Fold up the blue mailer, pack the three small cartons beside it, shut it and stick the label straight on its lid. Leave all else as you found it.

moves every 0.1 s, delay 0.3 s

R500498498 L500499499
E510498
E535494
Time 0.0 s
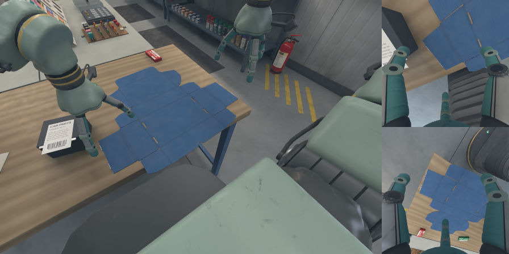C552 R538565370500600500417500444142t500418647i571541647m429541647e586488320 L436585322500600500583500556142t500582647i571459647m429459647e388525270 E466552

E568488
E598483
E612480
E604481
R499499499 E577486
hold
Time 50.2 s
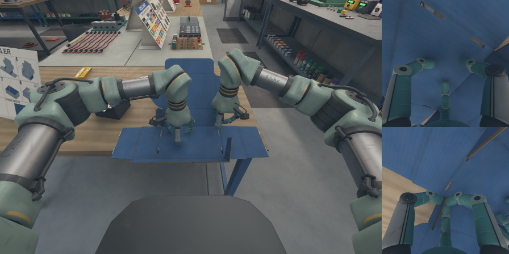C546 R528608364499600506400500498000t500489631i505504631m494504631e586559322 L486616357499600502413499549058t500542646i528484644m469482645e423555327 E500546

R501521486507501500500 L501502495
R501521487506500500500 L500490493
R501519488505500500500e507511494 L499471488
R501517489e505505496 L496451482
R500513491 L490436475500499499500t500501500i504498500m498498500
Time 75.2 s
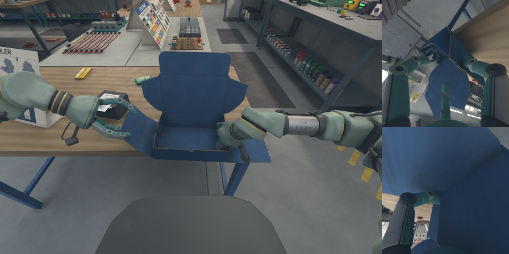C546 R529619354484585550402480502000t500489630i503504632m493504632e606564311 L450583340579559514439574529073t500545646i538478647m462478646e363568277 E500546

L548493504504497479500
L545502501502498478500
L542509500501499479500
L534513499500499482500
L525512499500499486500
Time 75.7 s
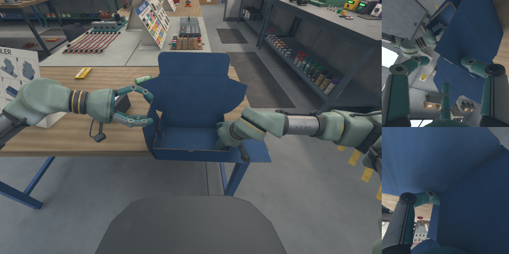C546 R528619354484585550402481502000t500489630i503504632m493504632e606564311 L466575344591536523458584534072t500543646i538478647m462478646e368577282 E500546

L516508499t500500501
Lt500501501
hold
Lt500502501
Lt500502500
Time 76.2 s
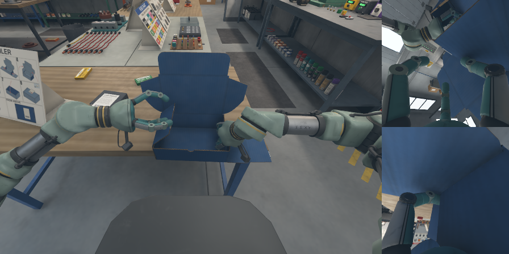C546 R528619354484585550402481502000t500489630i503504632m493504632e606564311 L479578344596515525477591534071t500542646i538478647m462478646e375591283 E500546

Lt500503500
L500501500t500497495i496502495m504502495
L495502501499501499500t500493491i490506486m511506486
L488504502497501498500t500490487
L477507504495501497500t500492495i497502499m503502499
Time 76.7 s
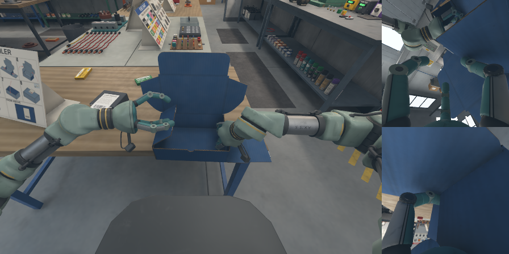C546 R528619354484585550402481502000t500489630i503504632m493504632e606564311 L480578344596514525478592534071t500543647i538478647m462478646e375592283 E500546

L467510506493501496500t500493498i492505499m508505499
L463514509492501496500t500488496i484510494m516509494
L465517510490501496500t500486492i478513486m522513486
L477524511486501498500t500490494i485509485m515508486
L491530511482501500500t500510501i514492502m488493503
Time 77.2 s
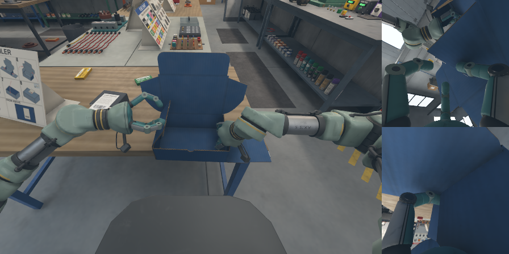C546 R528619354484585550402481502000t500489630i503504632m493504632e606564311 L474580345596512523481593530048t500530636i528484638m472484637e374593280 E500546

L503533511481501505500t500514503i523487507
L511531510482501511500i525485509m483490508
L513523507487501520500t500505501i514492504
L514516504492502528500t500503501i507496502
L513509501496503534500t500501500i502499501
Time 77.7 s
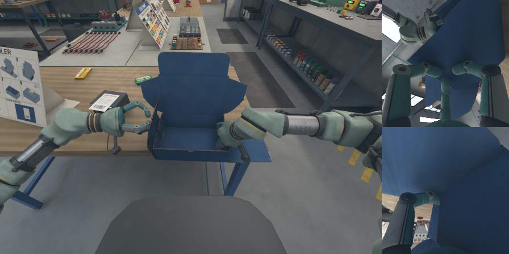C546 R528619354484585550402481502000t500489630i503504632m493504632e606564311 L466590349597514520483598513033t500527632i521488630m480489630e374594278 E500546

L512508500498504538500i500501501
L511508500499504540500t500499500i498503500
L511509500499503541500i497505500
L510511500499503541500t500500502i497506500
L510513500499502540500i496507500
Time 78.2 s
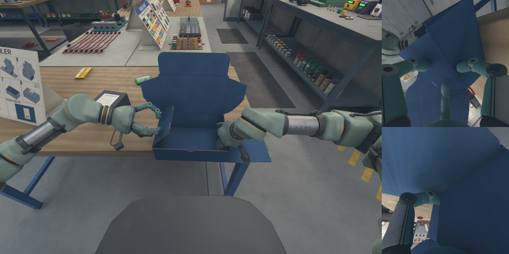C546 R528619354484585550402481502000t500489630i503504632m493504632e606564311 L470597350587547513452588502053t500532632i533478633m473484633e375582289 E500546

L509515500499502540500i496507500
L508517500499502540500i496507500
L507520501499502541500i496506499
L505522501500501541500i497505500
L504524500500501541500
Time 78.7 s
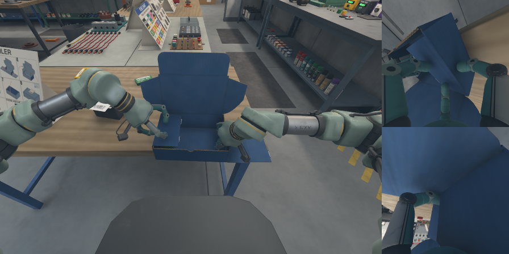C546 R528619354484585550402481502000t500489630i503504632m493504632e606564311 L473602350552585509415552504050t500533634i530482633m472484633e385565306 E500546

L503523500501500539500
L501520499501500533500
L500515500501500526500i501502501
L499509500501500516500i502501501
Li502500501
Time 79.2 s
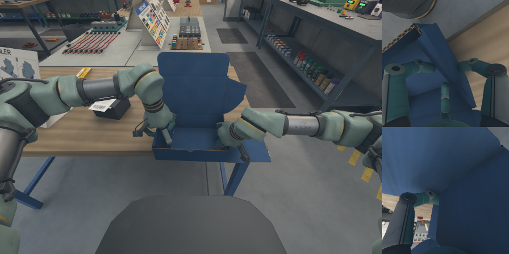C546 R528619354484585550402480502000t500489630i503504632m493504632e606564311 L473611350503600507400503505046t500533634i525486632m472484633e406550321 E500546

Li503499501
hold
Lt500498500i503499501
Li502499501
Lt500499500i497502501m504502500
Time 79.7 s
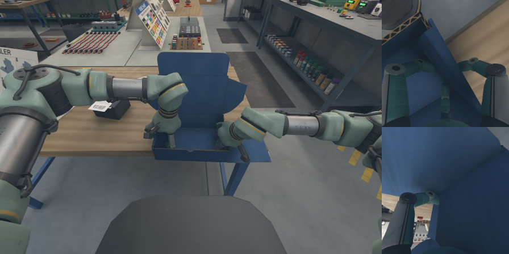C546 R528619354484585550402480502000t500489630i503504632m493504632e606564311 L473615350480598508402480504047t500533634i526486632m472484633e418546326 E500546

Lt500500499i495502500m504503500
L499500499m504503500
L498500500i495503499m504503500
L497500500i495504499m505502500
L496500500m505502500
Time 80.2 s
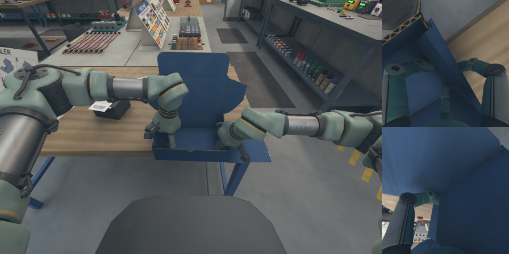C546 R528619354484585550402480502000t500489630i503504632m493504632e606564311 L473615350480598508402480504045t500533634i526485633m475485633e418546326 E500546

L496500500i496504500m505502500
L496500500i496504500m504503500
L496500500i496504500m504503500
L495500500i495504499m505503500
L495500500i495504499m505503499
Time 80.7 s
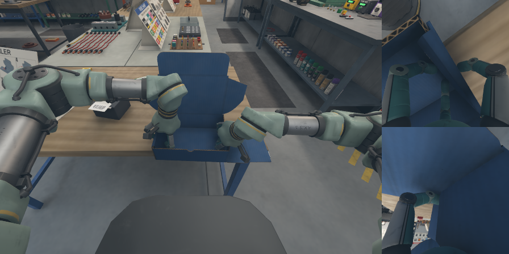C546 R528619354484585550402480502000t500489630i503504632m493504632e606564311 L472615350480598508402480505037t500533633i521487633m481489633e417546325 E500546

L494501500i495505499m505504499
Li495505499m505505499
L494502500i495506499
L494503500i495506498m505506498
L494504500i495507498m505506498
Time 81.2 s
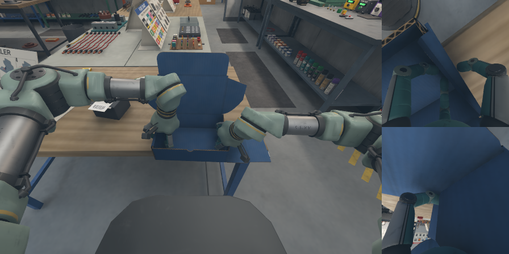C546 R528619354484585550402480502000t500490630i503505632m493505632e605564311 L471615350480598508402480505032t500532633i517487634m485489634e416546325 E500546

L493504500i495507498m505506498
L493504500i495507498m505506498
L493505500m505506498
L494505500i495507498
L494506500m505507498
hold
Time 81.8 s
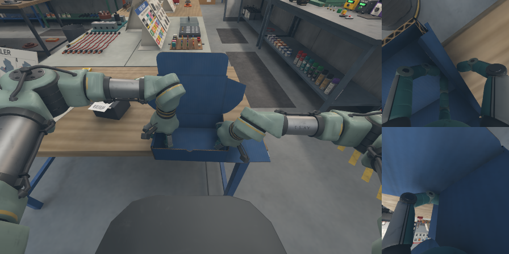C546 R527619354484585550402480502000t500490630i503505632m493505633e605564311 L471615350481598508402480505029t500532633i514488634m488489634e416546325 E500546

L494506500i496507499
Li496507499m504507499
Li496507499m500504499
Li496507499
Li496507499
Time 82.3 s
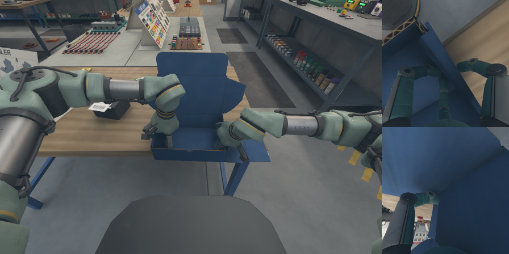C546 R527619354484585550402480502000t500490630i503505632m493505633e605564311 L471615350481598509402480505025t500532633i511489634m490490634e416546325 E500546

hold
Li497508499m499504499
Li497509499
Li497509499
Lt500501501i499508499m499503500
Lt500495498i494510493m506507495
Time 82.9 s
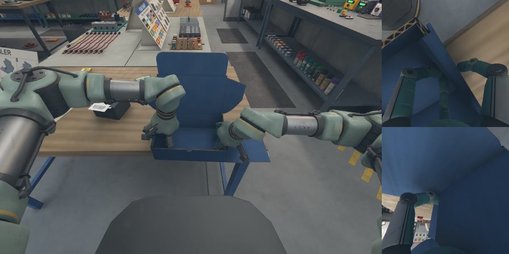C546 R527619354484585550402480502000t500490630i503505632m493505633e605564311 L471616350481598508402480505024t500532633i507489634m489490633e416547325 E500546

L495504502t500488495i487514486m514511488
Lt500483492i482517480m519514483
L496503501i485515483
Lt500489495i485512485m515510487
Lt500489495i481509486m519507488
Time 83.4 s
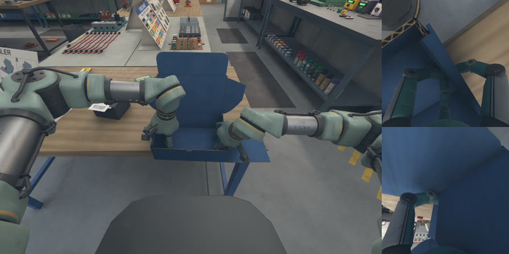C546 R527619354484585550402480502000t500490630i503505632m493505633e605564311 L471616350480598508402480505015t500528632i504493631m492493630e416547325 E500546

L500501500m520507487
Lt500488494i480510485
Lt500486493i479510483m521508485
Lm521508484
Lt500486492i479510482
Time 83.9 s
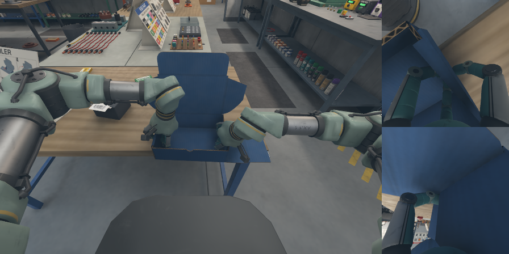C546 R528619354484585550402480502000t500490630i503505632m493505633e606564311 L470617350480598508402480505006t500523631i503500631m493500630e416547325 E500546

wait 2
L499504500t500487493i481509483m520507484
L499505500t500489494i483508486m518506487
L499506500t500490494i484507487m516505488
L500507500t500491495i485507489m515504490
L500508500t500492496i486506490m514504491
L500508500i487506490
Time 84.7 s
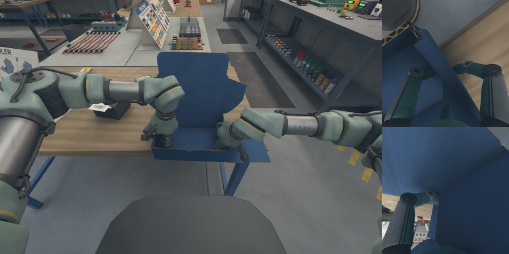C546 R528619354484585550402480502000t500490630i503505632m493505633e606564311 L470616350480598508402480505006t500523631i503500632m493500632e416547325 E500546

L500509500t500492497
L499509500t500493498i487505491m513503492
L499509500
L499508499i488505491
hold
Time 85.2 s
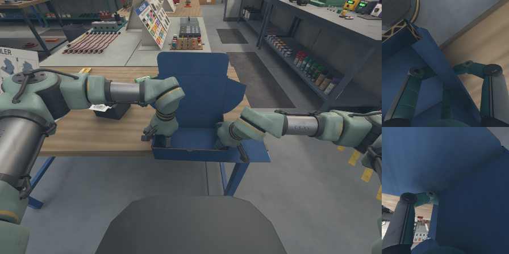C546 R528619354484585550402480502000t500490630i503505632m493505633e606564311 L470618350480598508402480504006t500524631i503500632m493500632e416548325 E500546

hold
hold
L500504499
hold
hold
L500499500500500500500
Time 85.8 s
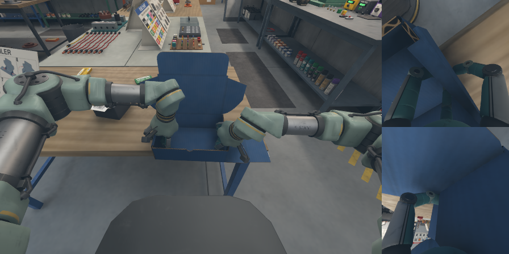C546 R528619354484585550402480502000t500490630i503505632m493505633e606564311 L470619350480598508402480504007t500524631i503500632m493500632e416549325 E500546

hold
hold
Li488505491m512503492
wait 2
Ri485488482m519488482
Ri486488482m518488482 Li489505491m511503492
Rm517488482 Li490505491
Lt500497499i496503496m504502497
Ri485488482m518488482 Lt500501500i503500500m497500500
Ri486488482m517488482 Lt500502500i504499500m496499500
Ri485488482m518488482 Lt500503500i505499500m495498500
Ri486488482m517488482 Lt500503500i505498500m495498500
Ri484488482m519488482 Lt500507500i511494500m490493500
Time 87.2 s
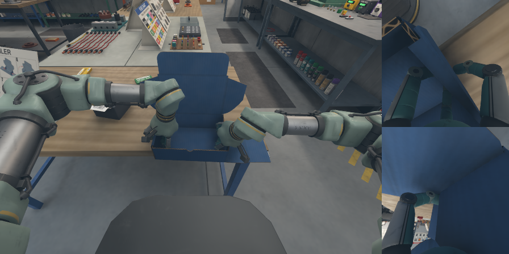C546 R528619354484585550402480502000t500490630i503505632m493505632e606564311 L470619350480598509402480504009t500525632i505500633m491500632e416548325 E500546

Lt500509504i521486500m483488500
Lt500510507i519487500m485488500
Lt500504503m490491500
Lt500499499i507494500
L500500499t500495496i504496501
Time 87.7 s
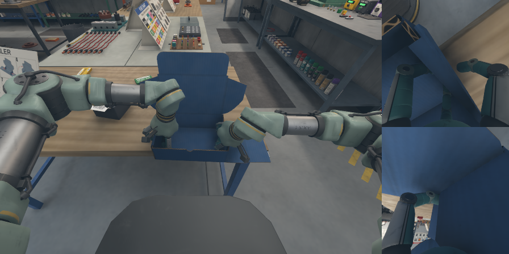C546 R528619354484585550402480502000t500490630i503505632m493505632e606564311 L470619350480598508402480504037t500534634i520491633m478491632e416548325 E500546

L501502499t500496497i503496501m500499501
L502501499t500497498i502497501m501499500
L503498499i501497501
L504494499500500501500i501496502m501500500
L505491499
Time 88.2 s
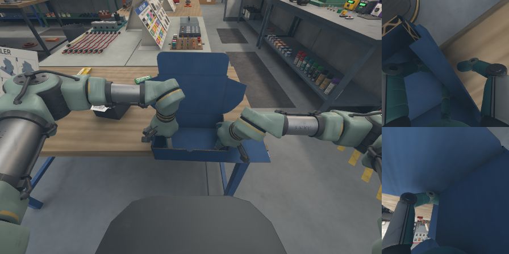C546 R528619354484585550402480502000t500490630i503505632m493505632e606564311 L470619350480598508402480504048t500533633i528485631m471484633e416548325 E500546

L505490500i501499501
L505490500i499502500
L504491500
hold
L502495499
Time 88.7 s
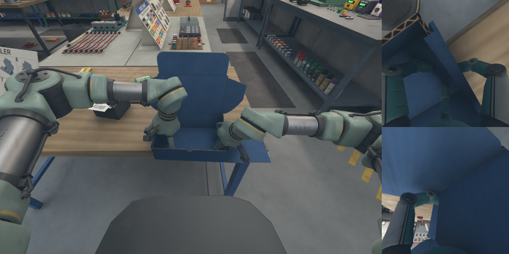C546 R528619354484585550402480502000t500490630i503505632m493505632e606564311 L472617350479598508402479504049t500532633i529482633m472484633e418547325 E500546

hold
Lt500498499
Lt500497499
hold
hold
